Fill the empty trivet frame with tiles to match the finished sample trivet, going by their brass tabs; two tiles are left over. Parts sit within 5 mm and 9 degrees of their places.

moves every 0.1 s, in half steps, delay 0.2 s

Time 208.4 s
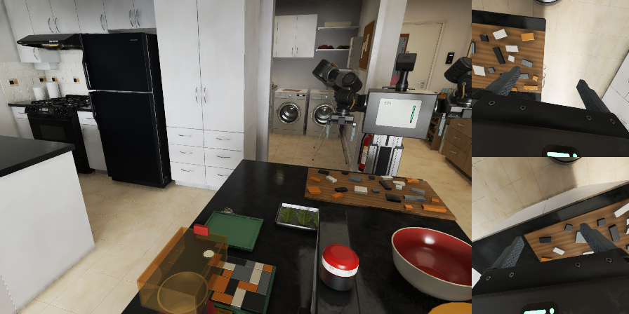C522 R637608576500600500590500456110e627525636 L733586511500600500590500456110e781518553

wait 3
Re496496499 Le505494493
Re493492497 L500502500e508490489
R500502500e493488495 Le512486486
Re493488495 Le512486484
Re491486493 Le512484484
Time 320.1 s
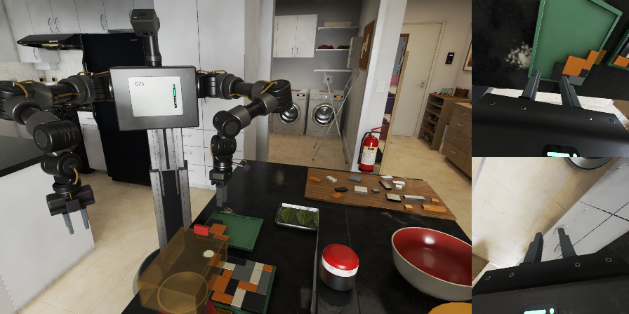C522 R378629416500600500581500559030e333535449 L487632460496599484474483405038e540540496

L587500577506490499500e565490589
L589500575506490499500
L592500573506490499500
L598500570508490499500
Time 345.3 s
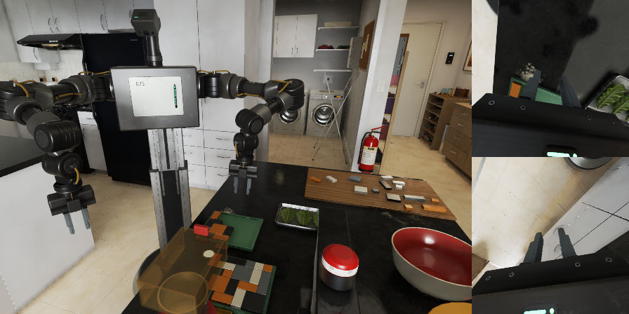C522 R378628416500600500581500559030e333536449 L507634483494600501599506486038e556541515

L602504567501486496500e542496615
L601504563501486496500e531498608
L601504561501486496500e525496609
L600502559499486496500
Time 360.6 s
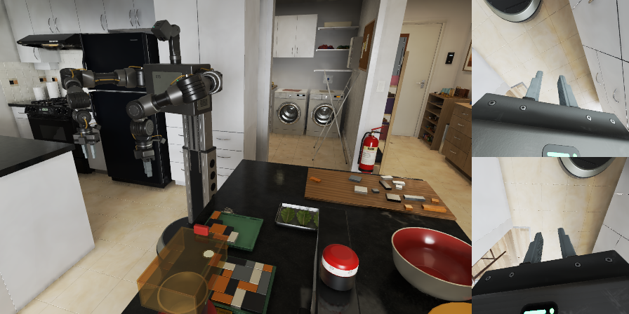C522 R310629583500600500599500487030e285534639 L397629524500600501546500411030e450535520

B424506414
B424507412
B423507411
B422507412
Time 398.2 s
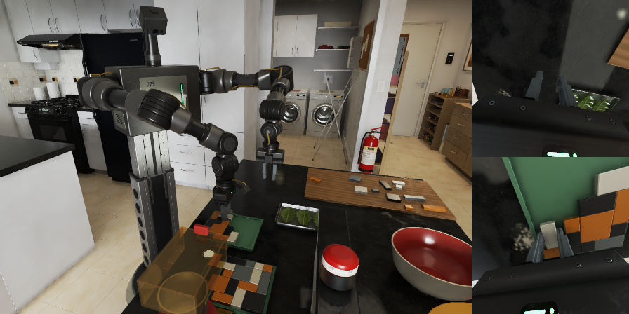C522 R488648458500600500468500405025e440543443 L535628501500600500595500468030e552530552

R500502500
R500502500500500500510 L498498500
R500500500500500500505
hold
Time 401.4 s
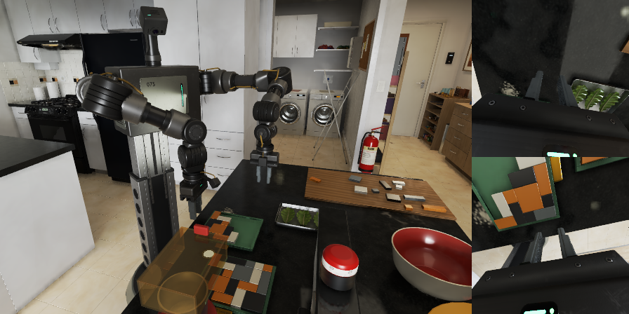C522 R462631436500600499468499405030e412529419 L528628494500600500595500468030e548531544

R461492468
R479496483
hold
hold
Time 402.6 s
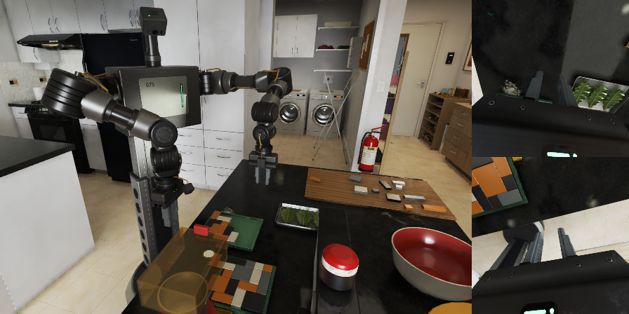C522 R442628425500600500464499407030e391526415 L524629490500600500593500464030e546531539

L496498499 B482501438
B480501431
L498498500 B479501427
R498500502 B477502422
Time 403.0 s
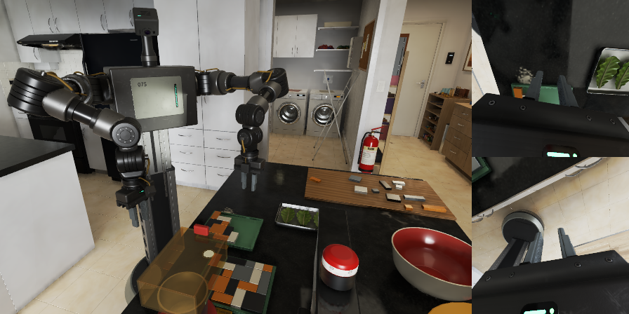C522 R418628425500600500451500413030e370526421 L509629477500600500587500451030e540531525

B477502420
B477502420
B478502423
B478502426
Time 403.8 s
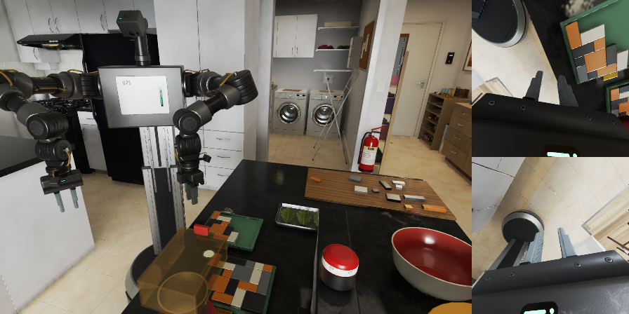C522 R351628448500600500418500442030e306526465 L455628456500600500557500418030e504531486

L504502499 B491501470
B495500482
R504500499
R506500499 L504500499 B497500496
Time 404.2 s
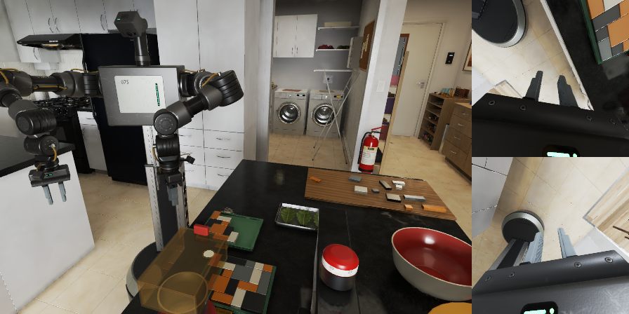C522 R335628459500600500412500452030e291526484 L440628455500600500547500412030e490531478

R504500497 B493500492
B487501485
B482501480
B478501475
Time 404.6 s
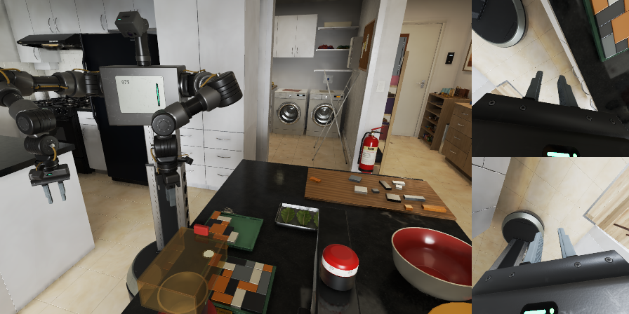C522 R333629462499600500411500454030e289526490 L438629456500600500545500411030e487531478

B473501471
R500498502 L500500500e496492499 B468501465
B464502460
B460502454
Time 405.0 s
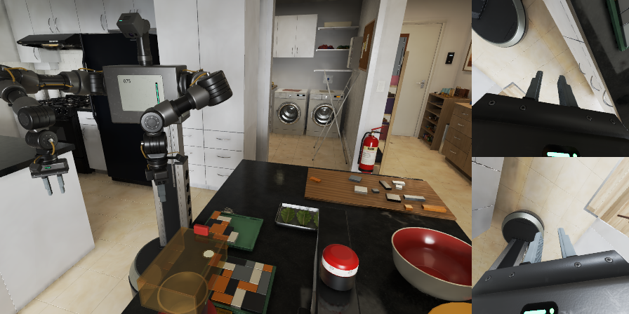C522 R323628479500600500407500462030e281526510 L427629464500600500537500407030e478531481

R497500505 B455502450
B451502447
B447503440
L501498504 B445503437
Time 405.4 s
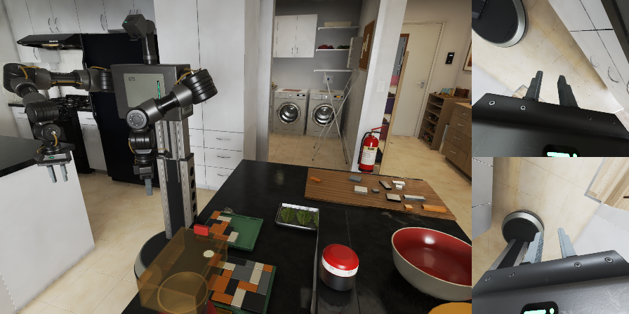C522 R310629509500600500403500476030e273526546 L410629479500600500523500403030e463530488

B441504433
B438504430
R501498504 B435505427
B432505424
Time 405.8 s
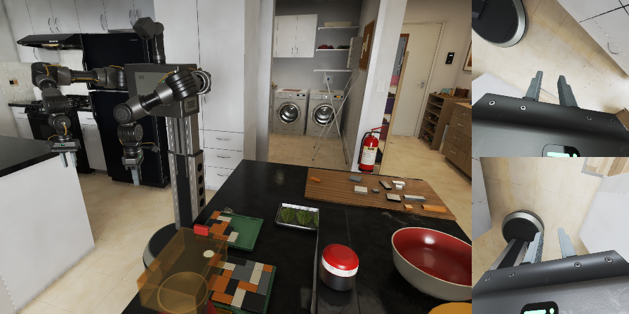C522 R299628552500600500400500496030e271526595 L392629502500600500504500400030e446530501

B431505422
B428506419
L502500500 B426506416
L502500500500502500500 B425506416
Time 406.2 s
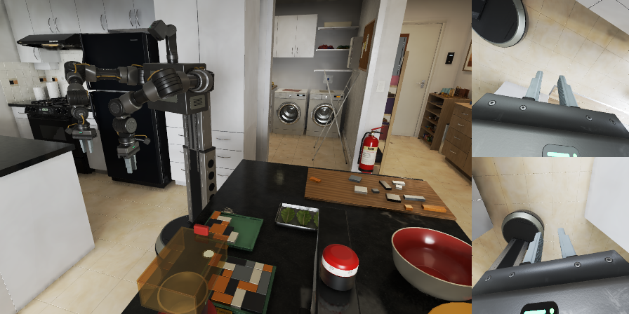C522 R298628597500600500401500516030e277526637 L378628530500600500484500401030e433530515

B424506415
B423507413
L502500500 B422507412
B423507413
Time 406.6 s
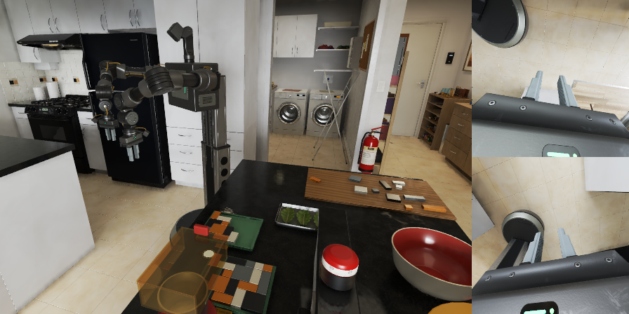C522 R308628652500600500408500540030e298526696 L369629567500600500459500409030e419530538

B423507414
B424507414
R502500498 B424507416
L501500496 B425507417
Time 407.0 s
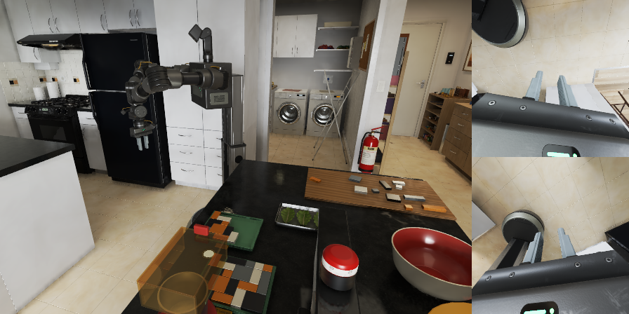C522 R334628705500600500422500563030e335526750 L370628607500600500436500423030e410530566

B428506421
B428506422
B431505426
B434505428
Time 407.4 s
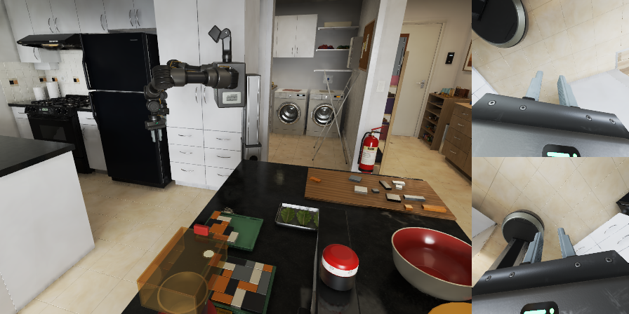C522 R371628747500600500441500580030e384526791 L381628643500600500419500442030e409530594

B435505430
R500498498 B439504435
B442504439
R497500496 L499502496 B445504441
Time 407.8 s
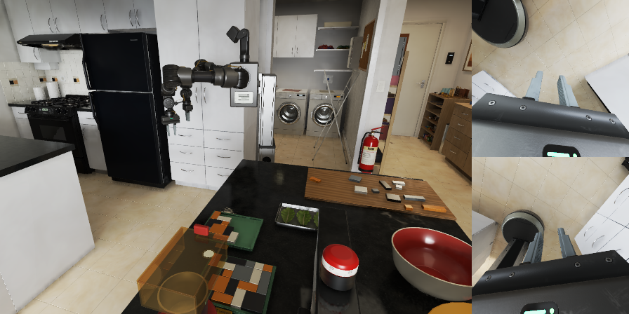C522 R416628779500600500462500593030e446526820 L401628675500600500407500463030e417530624

B449503445
B453503452
B457502455
B460502459
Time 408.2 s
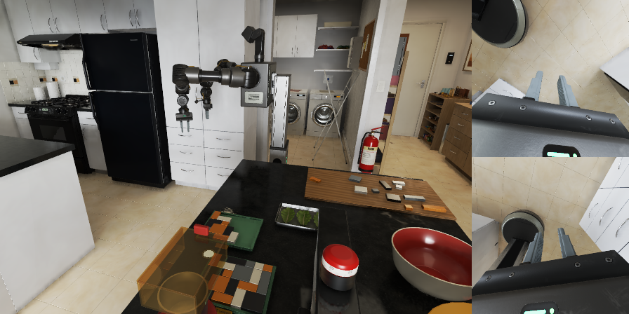C522 R448628792500600500477500597030e480526828 L417628692500600500402500479030e424530638

R498500498 L498500498500498500500 B465501466
L498500498 B469501470
B474501475
R498500498 L498502498 B479500480
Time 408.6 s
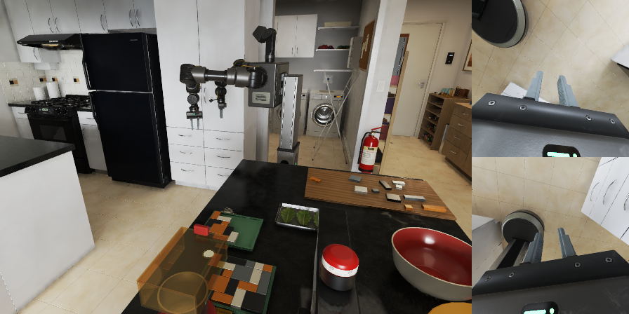C522 R476628799500600500490500600030e514526831 L432628704500600500400500491030e432530650

B484500486
R495500497 L495502497 B488500489
B493500492
B497500498
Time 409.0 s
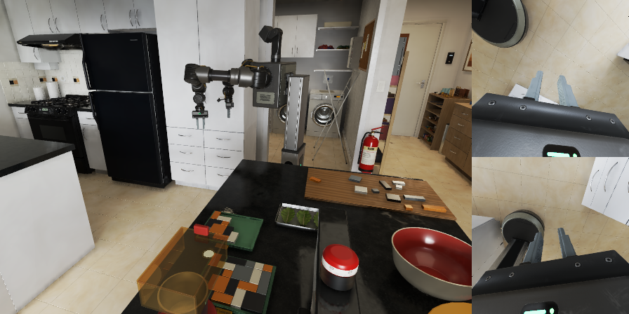C522 R491628801500600500497500600030e534526830 L441628709500600500400500497030e439530655

B495500503
B488500511
B481500522
R505496495 L507496495 B473499534
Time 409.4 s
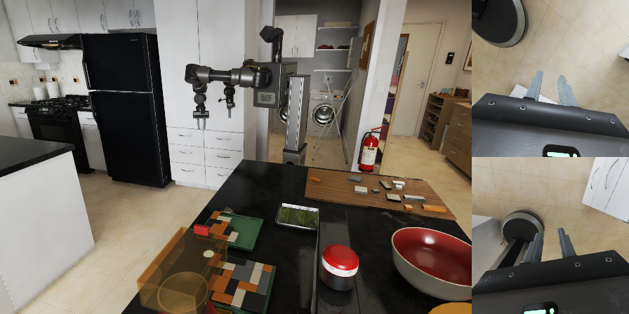C522 R491629800500600500496500600030e535526829 L441629708500600500400500497030e440530654

B466498544
R501496494 L503498491 B458498552
B452497559
B446496566
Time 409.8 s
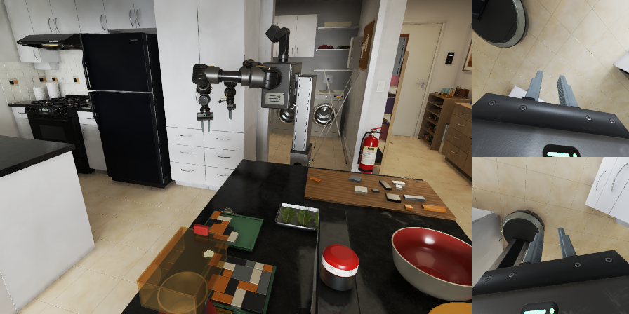C522 R493628783500600500485500599030e533526816 L454629685500600500401500486030e459530632

R504498499 L506496499 B442495571
R504498497500498500500 B437495574
B432494579
B429494582
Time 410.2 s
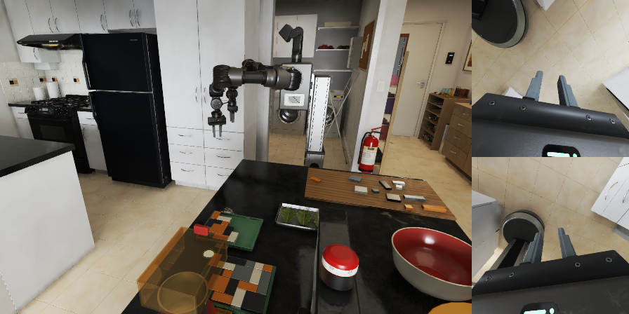C522 R497628758500600500469500595030e531526800 L476629655500600500405500469030e484530608

L504498499 B428493582
R502498502 B426493583
B425493583
B426494581
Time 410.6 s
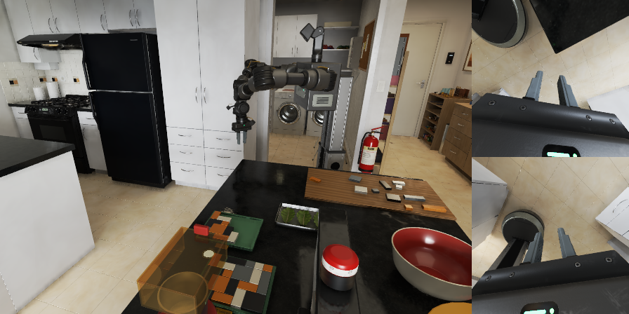C522 R512628724500600501446500584030e534526774 L516629619500600500415500447030e534530576

B427494580
B428494580
B432494576
B435495572
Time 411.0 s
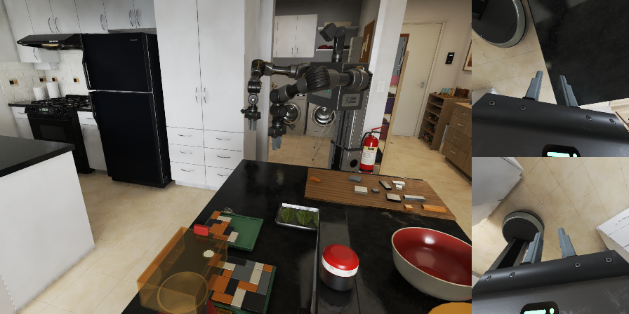C522 R535628695500600501427500568030e544526749 L564629594500600500431500428030e593530557

B440495566
B444496562
B450496556
R496502503 B456497548
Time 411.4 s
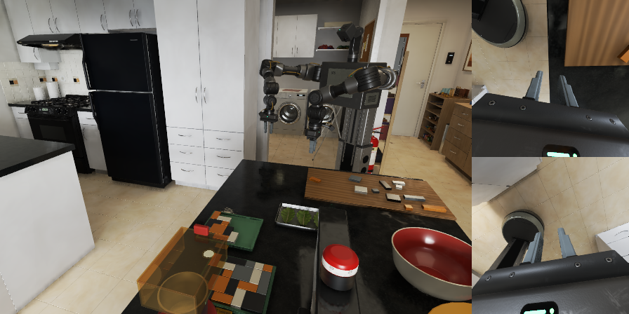C522 R560628675500600500414500551030e558526729 L611628583500600500448500415030e648530552

R496502503 L496500501 B462497541
B469498532
B477498523
L494502501 B484499513
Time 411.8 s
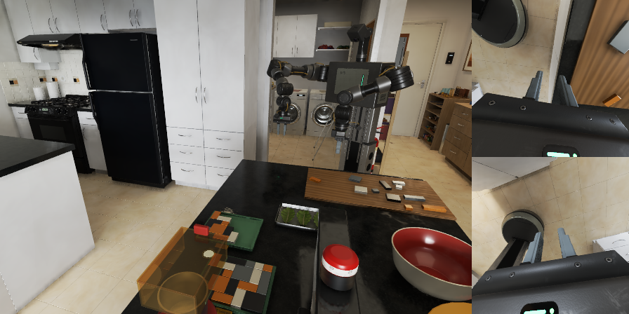C522 R581628664500600500407500537030e572526715 L645628581500600500462500407030e693530558

R494502501 L492502501 B492499506
R494502501500502500500 B501499505
B513499516
B526500533
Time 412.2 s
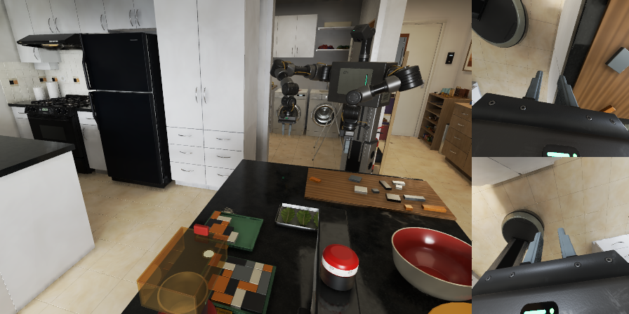C522 R585628664499600500406499535030e575526714 L651628582500600500464500407030e699530560

R499504492 L499504492 B538501551
B548502565
R502502488 L502506488 B555503571
R501500494500498500500 L503502495 B561504578
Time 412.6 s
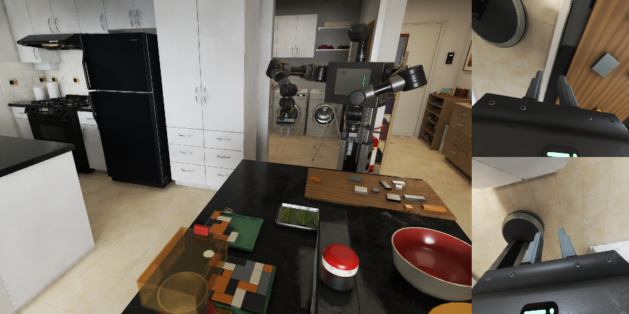C522 R579628641500600500403500526030e564526690 L652628567500600500474500403030e703530549

B562505579
B561505577
B558505571
B552504562
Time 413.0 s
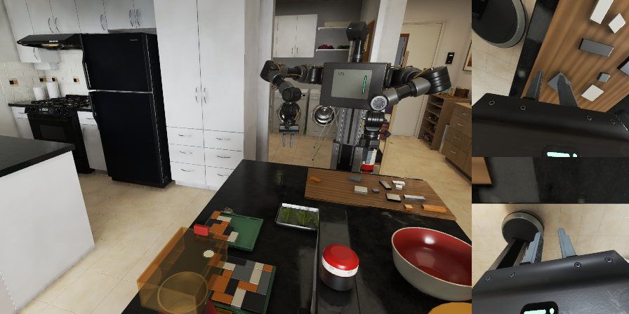C522 R576629595500600500400500504030e552526640 L664628537500600500495500400030e718530531

B543504551
B532503538
L499496508 B519502522
R500496510
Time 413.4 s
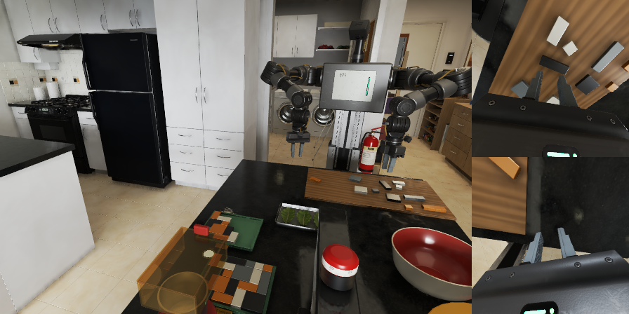C522 R581629561500600500401500489030e550526603 L677629518500600501510501401030e730530521

R498496512 L498494511
L497494509
R498498502500502500500
hold
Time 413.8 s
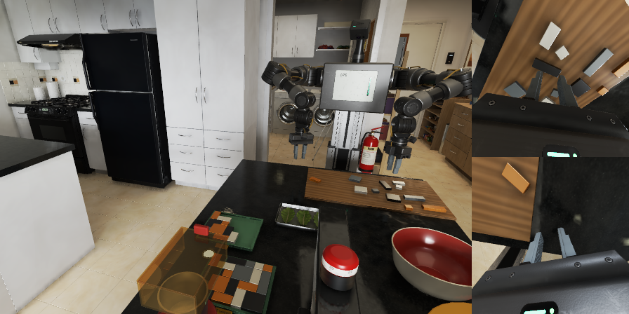C522 R581628560500600500401500488030e549526600 L677628518500600500511500401030e731530520

hold
hold
hold
hold
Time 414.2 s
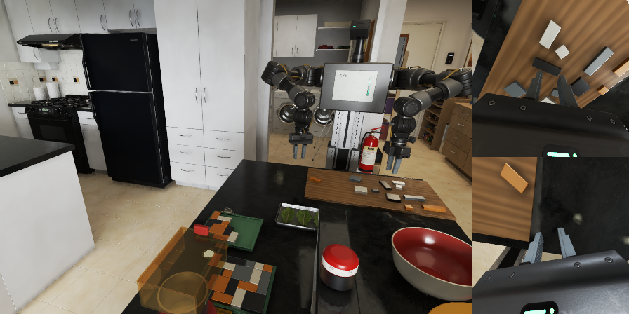C522 R581628559500600500401500489030e549526600 L677629517500600500511500401030e731530520

hold
R521500491 L493504481500508500534 B500500500
R544500483 L486508460500518500500
R569500475 L478512439500528500500
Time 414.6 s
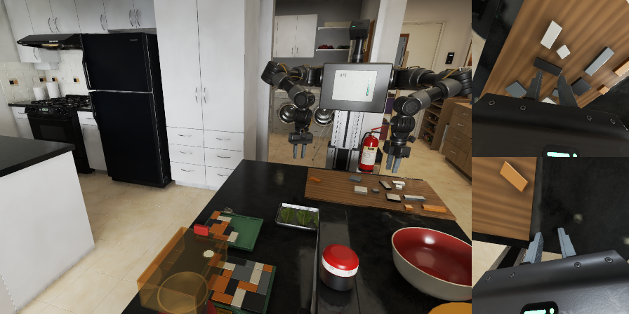C522 R581628560500600500401500489030e549526600 L677628517500600500511500401030e730530520

R583500473 L474514425500536500500
R592500469 L471516418500540500500
R592500469500500498500 L471518418498540500500
R590502468 L472520427498534500500
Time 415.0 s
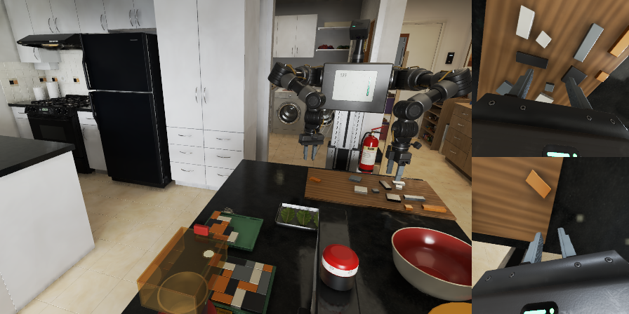C522 R595628555500600500401500489030e557527593 L672631505500600501489501401064e724531520

R592500469 L478524441498530500500
R592500469e581502459 L486524462498522500500
R592500469 L493522479498514500500
R583500473 L499514492498508500500
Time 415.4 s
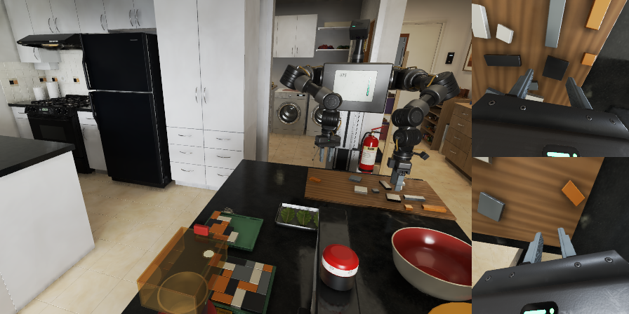C522 R616628547500600500401500489030e575530582 L667636490500600500465501406064e711537523

R569498477
R550500484
R533500489
R515500494
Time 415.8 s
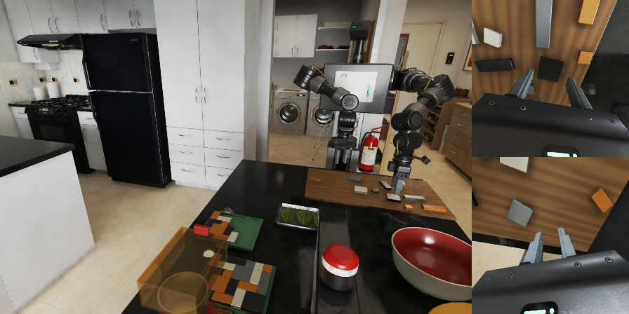C522 R630628543500600500401500489030e586530577 L667638489500600500462500408064e709538523

hold
hold
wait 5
L502520502
L501540504500498500500
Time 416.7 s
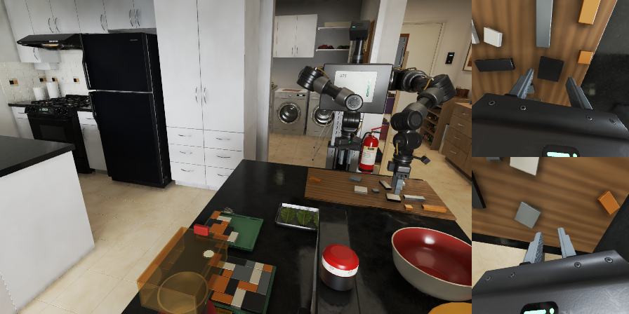C522 R633628542500600500401500489030e590531576 L666638489500600500462500408064e710538523

L501546504
L500536500
L500524498
L500516500
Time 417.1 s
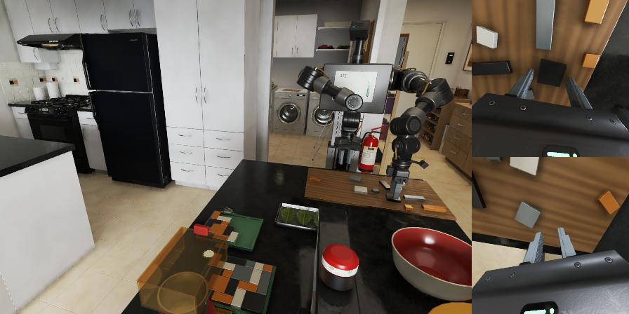C522 R633628542500600500401500489030e590531576 L667644490500600500463500407064e709543523

L500508500
L500504502500500500483
Le502510502
hold
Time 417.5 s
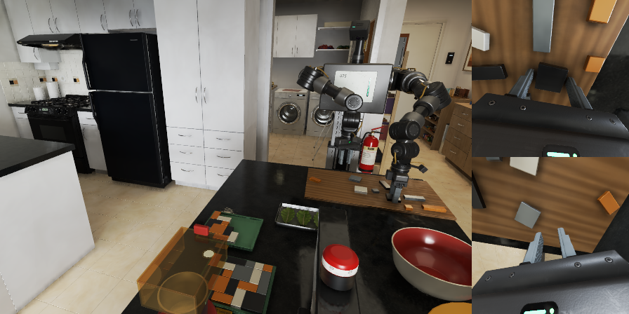C522 R633628542500600500401500489030e590531576 L667648489500600500463500407064e708546524

hold
L500502500
hold
R502500500500502500534 L500498500
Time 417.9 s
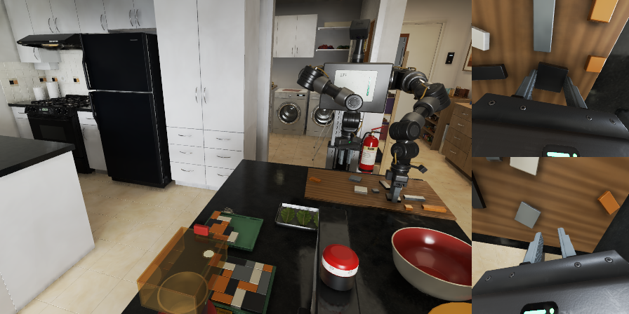C522 R633629542500600500401500489030e590531576 L667648490500600500463500407051e708547524

R510502496500514500500 L502476500
R521506493500528500500 L506448497
R533512489500544500500 L521420495
R543516487500554502500 L541410493
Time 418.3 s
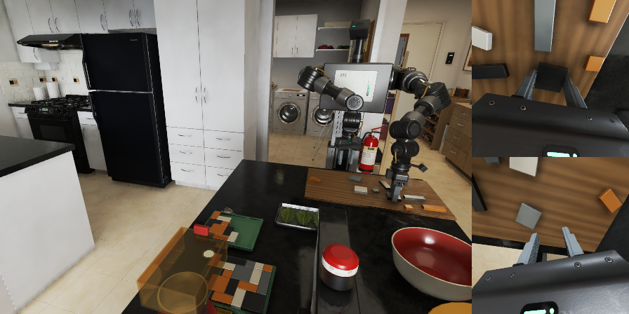C522 R634629541501600500400501498060e592532576 L667643489500600500463500407051e710544523

R546520485500560502500 L561428490
R544522485500560500500 L569456487
R536524486500554500500 L561482488
R525524490500546500500 L541492491
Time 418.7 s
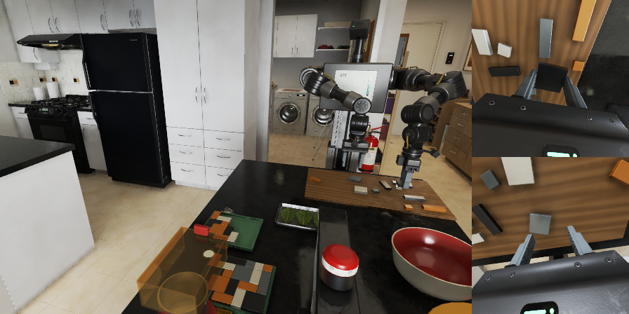C522 R642632538500600500405500532064e599537574 L676630488500600499463499407051e719534521

R515520494500534500500 L520498497
R506516499498524500500
R500508500498512500500
hold
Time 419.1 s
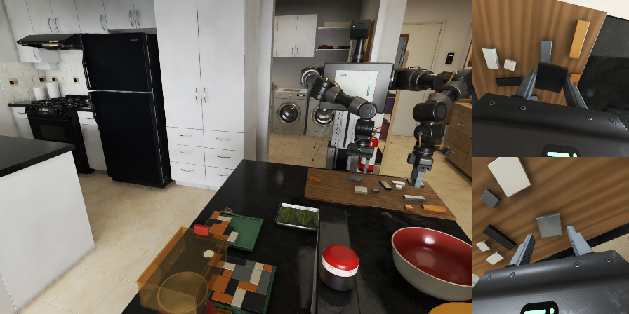C522 R647637536500600501419500559064e605543573 L683629486500600500463500407051e727532520

R500500500
hold
hold
hold
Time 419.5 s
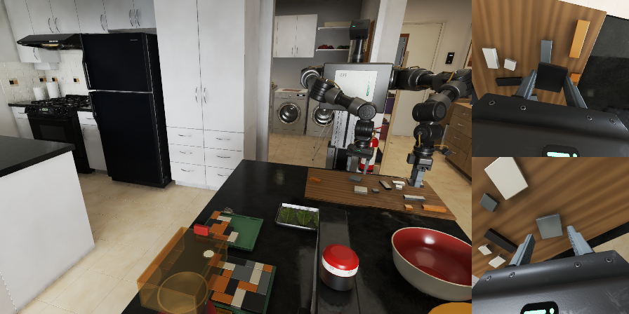C522 R647638536500600500421500562064e605545573 L683628486500600500463500407051e727532520

R498522502
R500542502500502500500
R500546500
R500534500
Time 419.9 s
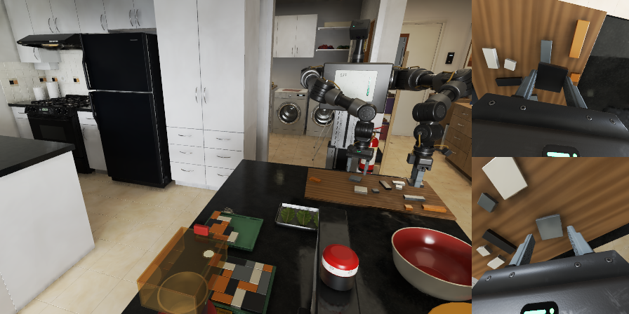C522 R647640537500600500421500562064e606546574 L683628486500600500463500407051e727532520

R500524500
R500516502
R500508500
R500504500
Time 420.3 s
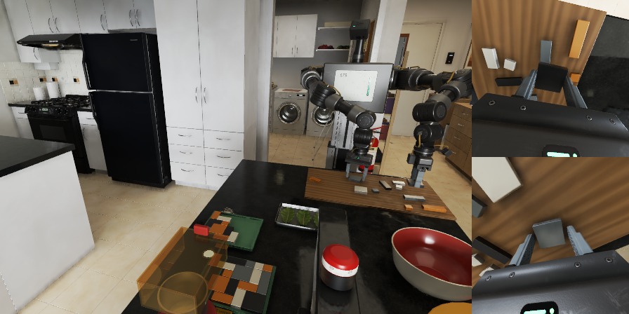C522 R647647536500600500422500562064e608551574 L683629486500600500463500407051e727532520

hold
hold
R500500500500500500483
hold
R500500502
